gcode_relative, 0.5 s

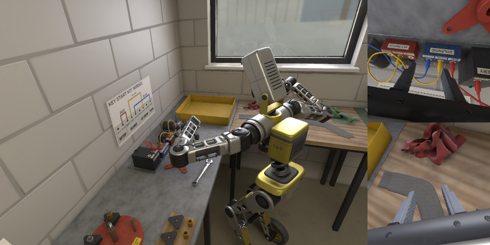R 298 -500 173, 55 -23 -80, -40 -92 0, 50. L 472 314 120, 66 22 -72, -32 95 -1, 50. Base. Camera -449 895 839, 71 -51 -49, -61 -79 -8

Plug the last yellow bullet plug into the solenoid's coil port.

T2 G91 G1 X-33.8 Y-63.2 Z23.2 A-3.1 B8.4 C-0.3 S49.6
